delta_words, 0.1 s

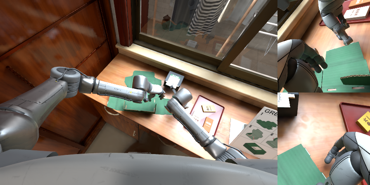R 243 785 359, -37 93 -3, 88 36 30, 27, tips 15 21 122, 17 81 123, 6 47 80, -11 43 72. L 113 737 405, 0 100 0, -95 0 -32, 59, tips 12 -13 134, 25 -88 136, 7 -88 135, -11 -89 131. Base. Head 2 58. Camera 815, 0 85 53, 100 0 0

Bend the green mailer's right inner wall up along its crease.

R left 1 tipaway 0 open 1t500500500i500500500m500500499r500500499 L right 5 down 39 away 1 tipaway 0 open 1t500500500i500501500m500501500r500501500 B500500500
